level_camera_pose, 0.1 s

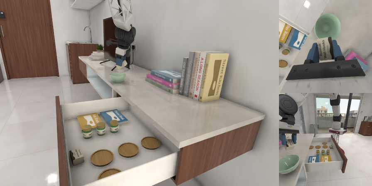R -114 150 1014, -18 93 31, 27 -26 93, 38. Camera 465, 2 33 94, 100 -5 0
R472537504482593531527474593038

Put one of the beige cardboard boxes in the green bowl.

R472537507478593530514472595030
